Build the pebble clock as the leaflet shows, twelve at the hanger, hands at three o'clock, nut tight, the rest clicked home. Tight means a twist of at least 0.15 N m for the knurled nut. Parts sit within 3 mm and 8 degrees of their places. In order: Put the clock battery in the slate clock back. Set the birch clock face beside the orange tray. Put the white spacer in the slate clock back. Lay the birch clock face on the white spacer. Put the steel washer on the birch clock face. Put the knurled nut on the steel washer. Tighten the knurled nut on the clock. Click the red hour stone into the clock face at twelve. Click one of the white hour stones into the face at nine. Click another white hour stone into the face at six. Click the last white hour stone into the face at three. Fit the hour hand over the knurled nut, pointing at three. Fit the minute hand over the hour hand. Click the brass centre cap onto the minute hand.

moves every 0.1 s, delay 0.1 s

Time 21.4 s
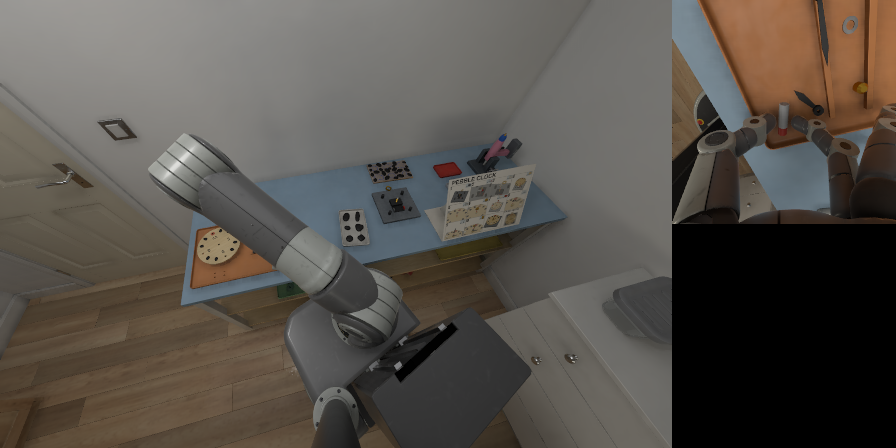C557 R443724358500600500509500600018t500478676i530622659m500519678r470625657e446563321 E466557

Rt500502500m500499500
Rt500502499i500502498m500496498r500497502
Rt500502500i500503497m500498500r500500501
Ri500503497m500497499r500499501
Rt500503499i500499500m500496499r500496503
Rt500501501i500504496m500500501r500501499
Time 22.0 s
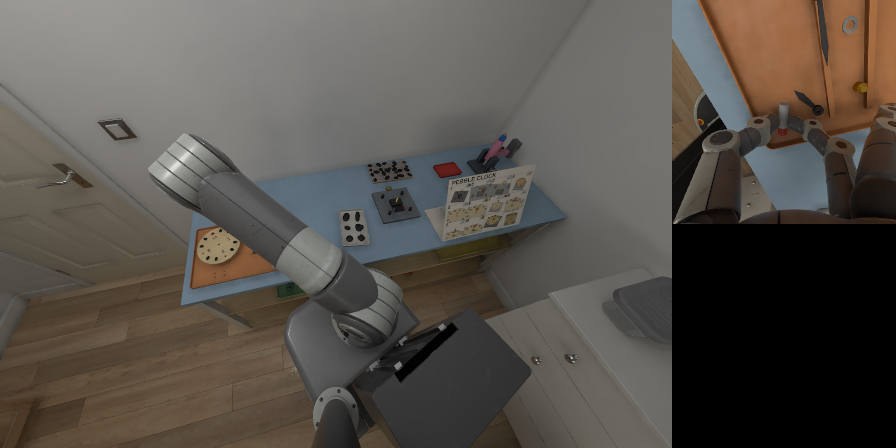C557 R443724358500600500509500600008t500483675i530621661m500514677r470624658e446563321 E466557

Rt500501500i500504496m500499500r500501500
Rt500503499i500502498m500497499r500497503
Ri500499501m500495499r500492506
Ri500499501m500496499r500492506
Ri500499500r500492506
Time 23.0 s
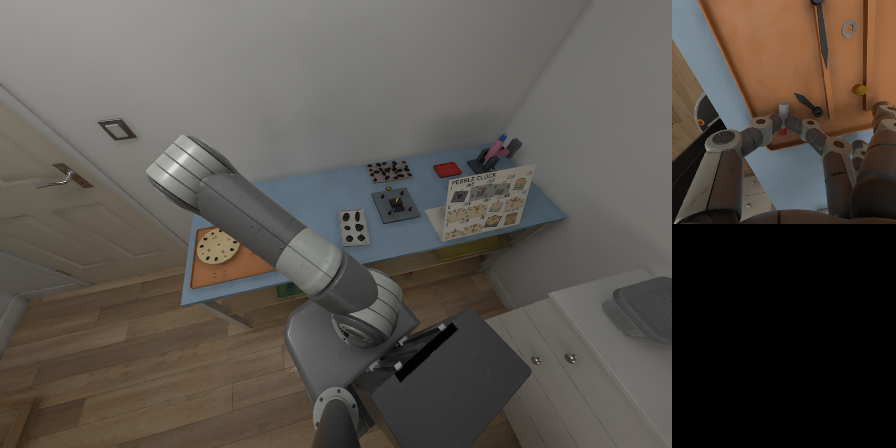C557 R442724358500600500510500600002t500486675i530614665m500511677r470610668e445563320 E466557

R494501501i500505497m500501501r500506496
R495501500i500505497r500505496
Rr500504497
Rt500501500i500503498m500499500
Ri500503498
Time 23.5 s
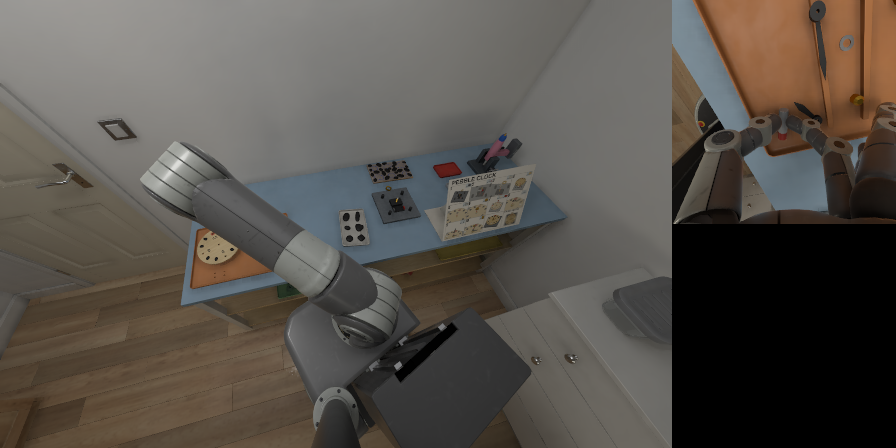C557 R439724358500600500509500600004t500485675i530619662m500512678r470618662e444564318 E466557

hold
Rt500500501i500502498m500501500r500501500
Rt500493501i500502498m500507501r500502499
Rt500482501i500503497m500518501r500503497
Rt500476500i500503497m500524500r500504496
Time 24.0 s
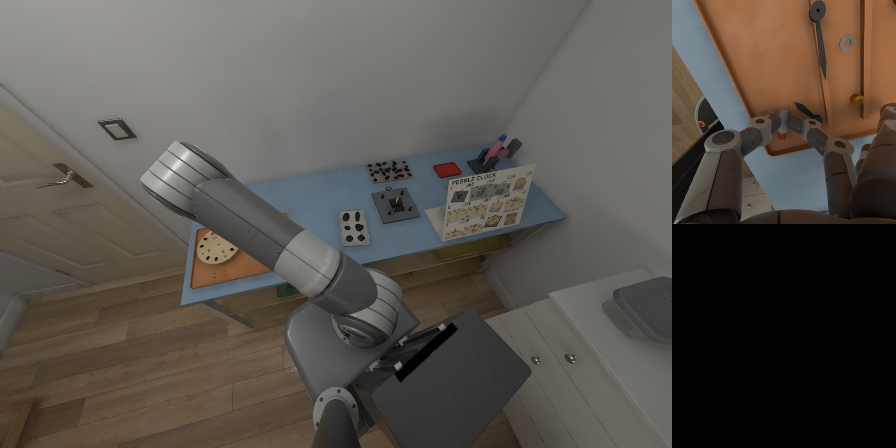C557 R439724358500600500509500600011t500482676i530622660m500516678r470621660e444564318 E466557

Rt500480500m500519500r500504496
Rr500503497
Rt500493500r500503497
Rt500494500r500503497
Rr500503497
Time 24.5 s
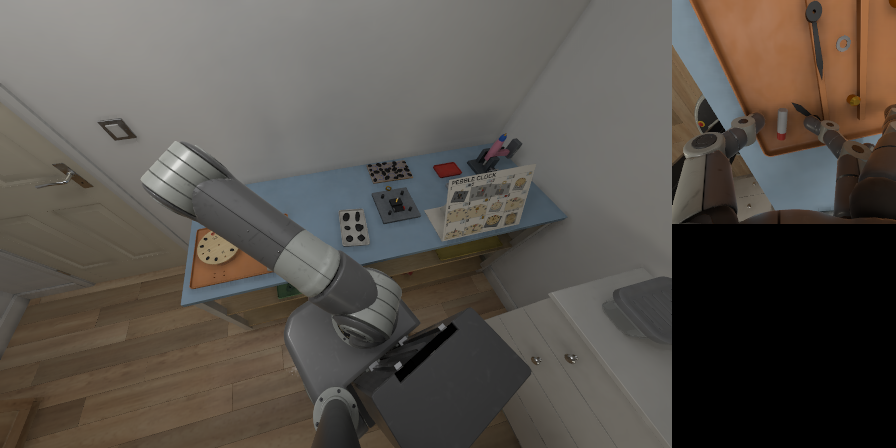C557 R439724358500600500510500600052t500462676i530624657m500537678r470619662e444564318 E466557

Rt500495500r500503497
Rr500503497
Rt500496500r500504497
R500499500
R500490500500501500500
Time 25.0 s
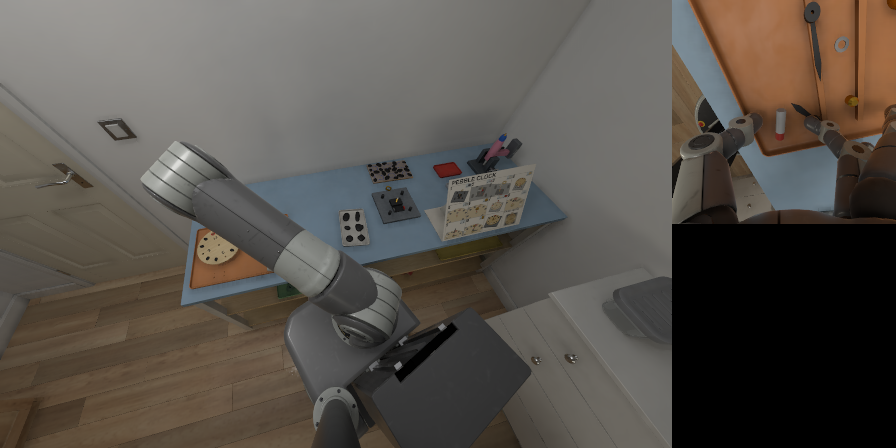C557 R439724358500600500510500600055t500459676i530624657m500538678r470617664e444564318 E466557

R500480500500505500500r500505496
R500471500500515500500t500501500r500505496
R500468500500523500500t500502500r500504496e499485468
R500469500500527500500
R500472499500529500500t500502500r500503497
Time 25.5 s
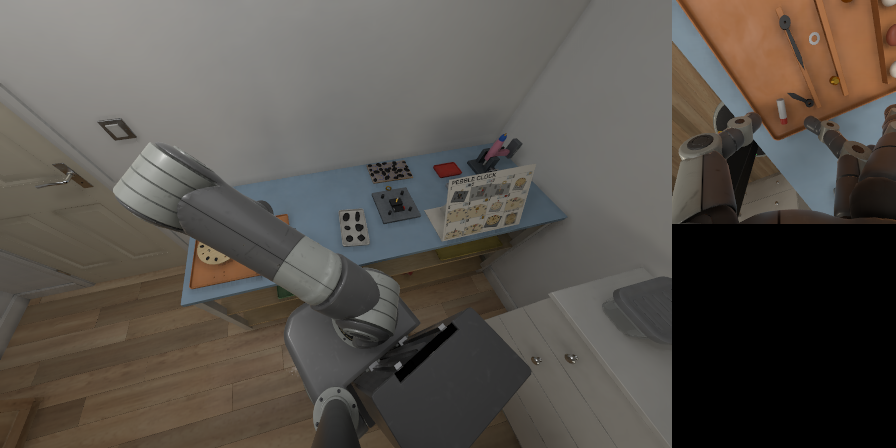C557 R439712358499600500530500595057t500457676i530624657m500538678r470623659e445557309 E466557

R500474500500529500500
R501476500500528499500
R500477500499528499500
R500480500499529500500
R500495501500529500500
